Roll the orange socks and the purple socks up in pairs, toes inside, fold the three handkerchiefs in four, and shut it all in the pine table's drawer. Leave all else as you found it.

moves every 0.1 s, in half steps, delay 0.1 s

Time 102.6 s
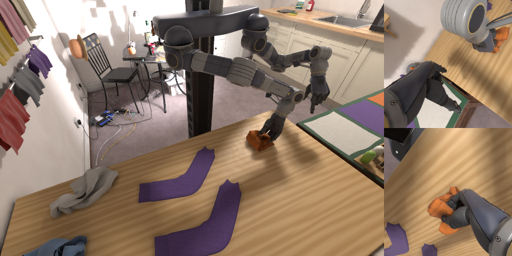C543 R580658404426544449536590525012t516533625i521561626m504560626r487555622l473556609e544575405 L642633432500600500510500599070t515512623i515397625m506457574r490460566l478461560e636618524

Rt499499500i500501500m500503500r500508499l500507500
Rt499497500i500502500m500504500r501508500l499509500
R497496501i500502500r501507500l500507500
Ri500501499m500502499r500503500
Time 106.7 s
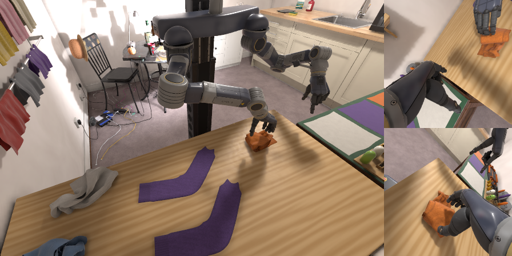C543 R575646401497600497586505550071t515504624i521590625m504590625r487591622l473590609e483575377 L642632432500600500510500599070t515512623i515397625m506457574r490460566l478461560e636619524

R481508493513506478500t500496500i500503500m500504500r500504500l500505498 L497500501
R485508495513506478500i500503500
R488508496513506478500t500496500i500504500m500504500r500504500l500504498
R493510496512506479500
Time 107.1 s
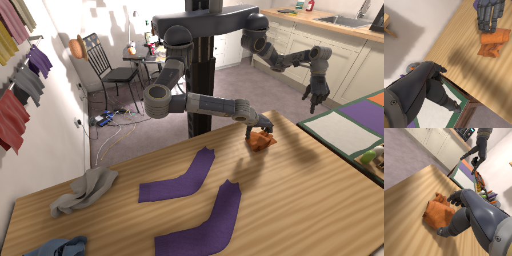C543 R572648400514599507588484546080t515500624i521594625m504594625r487595622l473594607e469587379 L641633432500600500510500599070t515512623i515397625m506457574r490460566l478461560e635618524

R495516497508502484500
R497522501505500489500e486538515
R499528502504500491500
R501534503504500493500
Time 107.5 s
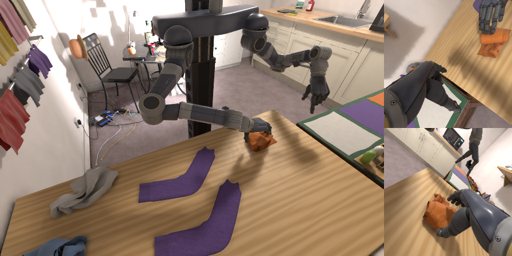C543 R572652400525596512586472543084t515497624i521596625m504597625r487597622l473595607e462598384 L641633432500600500510500599070t515512623i515397625m506457574r490460566l478461560e635618524

R501540503504500493500
R502540505504500493500t500502500r500498500l499501500
R504526504503500495500t500507501i500497500m500499500r500494500l499498501
R504508504502500496500t500504500m500497500r500498500l500499501
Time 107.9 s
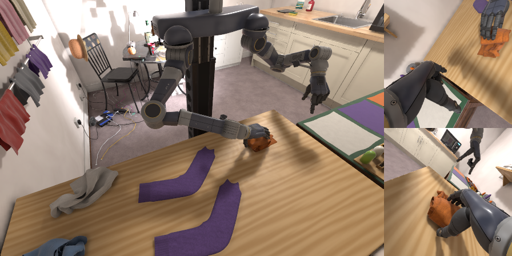C543 R573660401531594515584466542083t515498624i521596625m504597625r487596622l473595607e461609389 L641633432500600500510500599070t515512623i515397625m506457574r490460566l478461560e635618524

R504500504t500504500i500499500m500499500r500496500l500497501
R504502504501500498500t500507500i500497500m500497500r500497500l500498501
R504502504t500512501i500494501m500496500r500495500l500499501
R504502504501500498500t500512500i500493500m500495500
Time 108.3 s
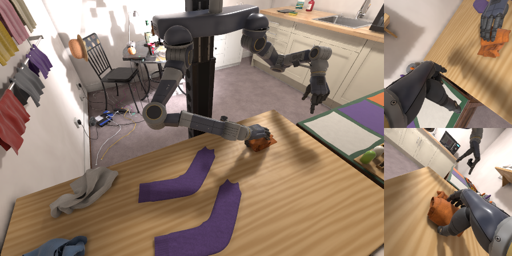C543 R574661401532593516584464541073t515505624i521593625m504594625r487591622l473590609e462611390 L641633432500600500510500599070t515512623i515397625m506457574r490460566l478461560e635618524

R504502504502500496500t500510500i500494500m500495500r500496500l500498500
R503500504t500507499i500494500m500495500r500495500l500496500e502504501
R501500503501500498500t500507499i500493500m500494500r500493500l500494500e503500499
R503502504501500498500t500506499i500493500m500494500r500493500l500494500e504504502
